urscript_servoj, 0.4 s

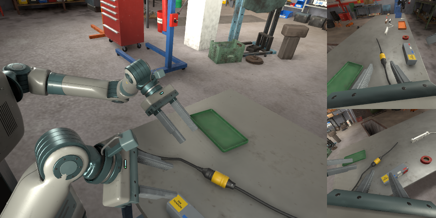R joints 79 39 -37 98 -111 90 42, 756 -233 166, 66 38 -65, 20 -92 -33, 55. L joints 77 13 -43 91 -133 82 25, 806 -19 130, 69 -45 -56, -53 -85 2, 65. Torso joints 468. Camera 754 -552 599, -4 81 -58, 100 8 4
servoj([1.3839, 0.6799, -0.6434, 1.7022, -1.9454, 1.5665, 0.7254]) # right
rq_move(145) # right
servoj([1.3394, 0.2340, -0.7589, 1.5820, -2.3288, 1.4276, 0.4299]) # left
rq_move(125) # left
set_torso([0.468])

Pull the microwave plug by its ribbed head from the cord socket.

servoj([1.4666, 0.5801, -0.7337, 1.5881, -2.0155, 1.6676, 0.8214]) # right
servoj([1.3666, 0.0888, -0.8466, 1.3100, -2.4241, 1.3715, 0.4308]) # left
